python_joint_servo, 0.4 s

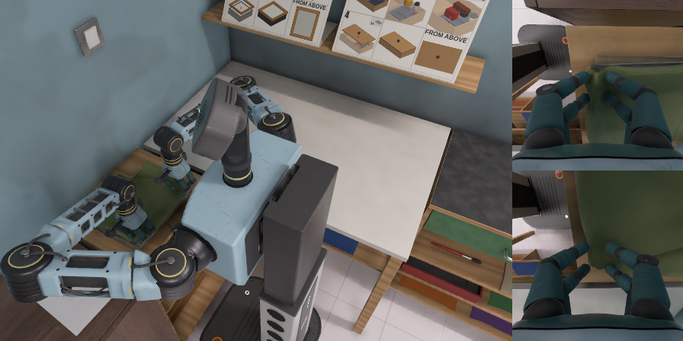R joints 75 44 -87 123 77 -90 78, 372 -114 67, 1 0 -100, 100 0 1, 22, tips 18 -19 131, 19 19 131, -19 19 131, -19 -19 131. L joints 100 37 -111 121 -92 73 83, 374 97 65, 0 0 -100, 100 1 0, 22, tips 19 19 131, 19 -19 131, -19 -19 131, -19 19 131. Torso joints 660. Base. Camera -263 458 1072, 33 -57 -75, -87 -49 -2
right.servo_j([1.316, 0.772, -1.511, 2.147, 1.345, -1.567, 1.367])
right.gripper.move(0.022)
right.move_thumb(0.018, -0.019, 0.131)
right.move_index(0.019, 0.019, 0.131)
right.move_middle(-0.019, 0.019, 0.131)
right.move_ring(-0.019, -0.019, 0.131)
left.servo_j([1.738, 0.649, -1.943, 2.107, -1.602, 1.271, 1.445])
left.gripper.move(0.022)
left.move_thumb(0.019, 0.019, 0.131)
left.move_index(0.019, -0.019, 0.131)
left.move_middle(-0.019, -0.019, 0.131)
left.move_ring(-0.019, 0.019, 0.131)
torso.move(0.660)
base.move(0.000, 0.000, 0.000)

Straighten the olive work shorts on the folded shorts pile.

right.servo_j([1.361, 0.773, -1.458, 2.165, 1.421, -1.623, 1.376])
right.move_ring(-0.019, -0.020, 0.131)
left.servo_j([1.787, 0.668, -1.893, 2.126, -1.530, 1.324, 1.433])
left.move_thumb(0.019, 0.020, 0.131)
base.move(0.000, 0.000, 0.001)
